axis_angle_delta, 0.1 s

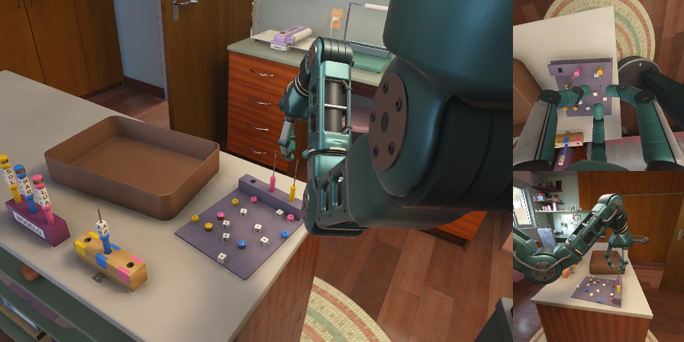R 245 -476 188, 0 0 -100, -59 81 0, 28, tips 0 -23 152, 19 11 152, -19 11 152. Base. Camera 158 244 614, 20 -80 -56, -96 -28 6

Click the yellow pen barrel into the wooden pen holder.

position: -0.5 -0.5 0.0; rotation: -0.02 -0.04 -1.00 1.5; gripper: 2.8; thumb: 0.0 0.0 0.0; index: -0.1 0.0 0.0; middle: 0.0 0.0 0.0
